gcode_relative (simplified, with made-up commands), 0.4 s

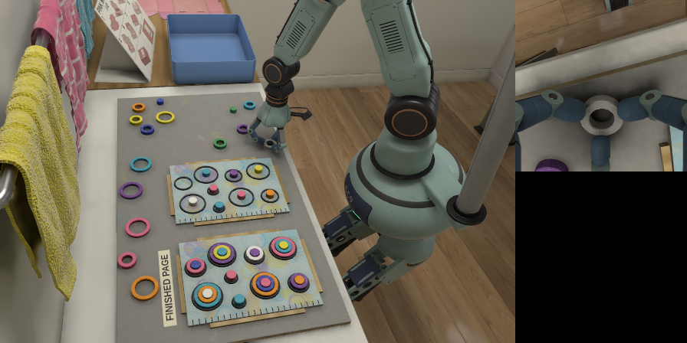R 232 -203 19, 0 -1 -100, 78 63 0, 32, tips 0 -23 132, 21 12 132, -21 12 133. Base. Camera 638 716 839, -28 -68 -68, -95 30 9

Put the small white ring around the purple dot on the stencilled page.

G91 G1 X2.2 Y1.4 Z14.7 A0.0 B0.0 C0.0 S16.4
